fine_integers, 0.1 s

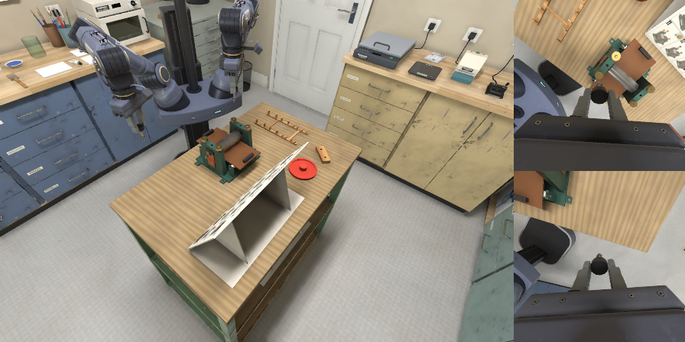R 500 -340 231, 0 0 -100, 71 -70 0, 29. L 498 21 292, -1 0 -100, 86 -52 -1, 28. Base. Camera 1290 -319 777, -58 34 -74, 47 88 4
50023,-33951,23138,-28968,-12119,-25,2861,49803,2114,29188,-27321,-15395,48,2844,0,0,0

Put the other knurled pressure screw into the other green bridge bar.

50007,-33860,23182,-28980,-12127,-21,1920,49792,2213,29205,-27335,-15406,55,1884,1014,-2236,-1
